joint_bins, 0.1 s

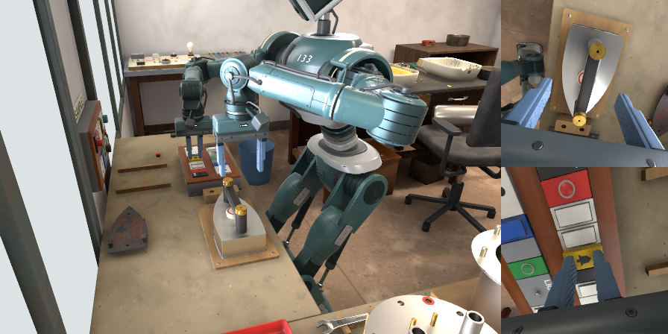R joints 77 32 -84 108 -102 92 -9, 415 -93 65, 2 -1 -100, 99 -10 2, 21. L joints 100 66 -86 114 99 -100 -48, 399 297 195, 0 0 -100, 99 -11 0, 75. Torso joints 348. Base. Camera 648 979 560, -33 -83 -45, -93 37 0

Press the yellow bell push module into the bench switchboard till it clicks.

126 128 127 127 126 126 127 48 128 128 128 128 128 128 128 173 128 128 128 128
